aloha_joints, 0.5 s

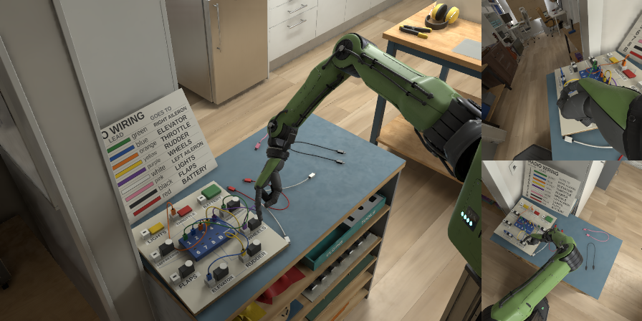R joints -55 98 85 42 126, 348 -407 1021, -23 69 -68, 97 8 -25, 0, tips 32 78 95, 29 110 122, 5 40 64, -10 38 59. Torso joints 851. Base. Camera 638 396 1941, -17 -73 -66, -96 26 -4
[-0.956, 1.702, 1.485, 0.732, 2.193, 0.00, 0.032, 0.078, 0.095, 0.029, 0.110, 0.122, 0.005, 0.040, 0.064, -0.010, 0.038, 0.059, 0.851, 0.000, 0.000, 0.000]

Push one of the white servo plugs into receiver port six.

[-0.981, 1.630, 1.496, 0.696, 2.004, 0.00, 0.032, 0.078, 0.095, 0.029, 0.111, 0.121, 0.005, 0.040, 0.064, -0.010, 0.037, 0.059, 0.851, 0.000, 0.000, 0.000]
